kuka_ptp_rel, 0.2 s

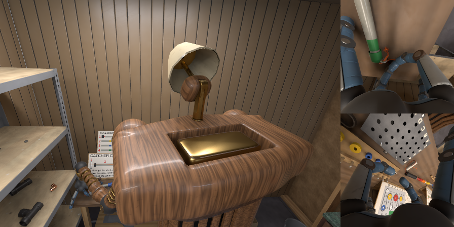R joints 98 47 -93 116 66 -97 -62, 499 -421 198, 6 30 -95, 18 93 31, 24, tips 0 -22 163, 144 0 159, 0 22 163, -146 0 158. L joints 40 22 -13 74 6 -95 12, 611 558 2, 1 -1 -100, -77 -64 0, 0, tips 0 7 164, 133 0 168, 0 -7 165, -127 0 171. Torso joints 563. Base. Camera -453 298 1127, 86 -33 -39, -33 -94 5

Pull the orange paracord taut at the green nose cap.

R: GRIP(23.8)
L: PTP_REL {A1 -0.03, A2 0.05, A3 0.03, A4 0.19, A5 0.00, A6 -0.24, A7 0.02}
L: SET_index({index_x -2.1, index_y 0.0, index_z 1.3})
L: SET_ring({ring_x 3.7, ring_y 0.0, ring_z 1.5})
